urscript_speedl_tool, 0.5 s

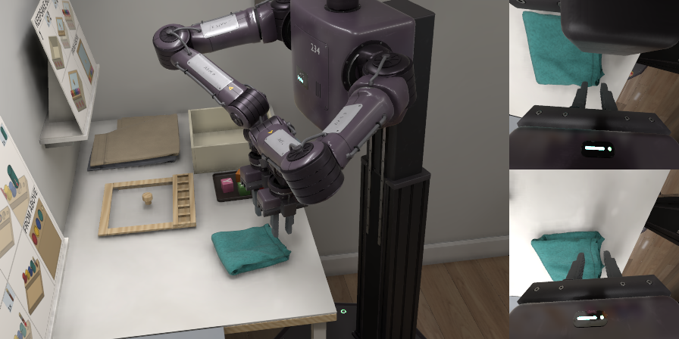R -20 1012 1462, 2 99 -10, 94 1 35, 36. L 15 1012 1369, -5 99 9, 94 1 35, 24. Base. Camera 1096, -3 52 85, 100 5 0

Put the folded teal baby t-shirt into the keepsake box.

speedl(in_tool([0.008, 0.005, 0.056, 0.12, 0.02, -0.01]), a=5) # right
rq_move(140) # right
speedl(in_tool([-0.003, 0.007, 0.057, 0.14, -0.01, 0.01]), a=5) # left
rq_move(140) # left
set_base([0.000, 0.000, 0.000])
